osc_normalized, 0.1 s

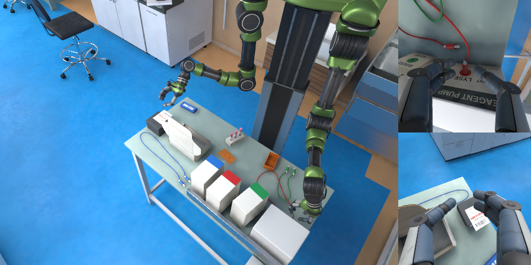R 396 -538 1143, 53 -54 -65, -58 -80 18, 30, tips 0 -24 145, 12 23 146, -12 23 146. L 563 333 969, 0 -27 -96, 32 91 -25, 30, tips 0 24 146, 12 -23 146, -12 -23 146. Base. Camera 1249 206 2206, -55 -33 -77, -51 86 0

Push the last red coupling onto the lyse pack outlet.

[0.000, 0.000, 0.000, 0.000, 0.000, 0.000, 0.53, 0.000, 0.000, 0.000, 0.000, 0.000, 0.000, 0.000, 0.000, 0.000, -0.004, 0.000, 0.006, 0.000, 0.000, 0.000, 0.52, 0.000, 0.000, 0.000, 0.000, 0.000, 0.000, 0.000, 0.000, 0.000, 0.000, 0.000, 0.000]
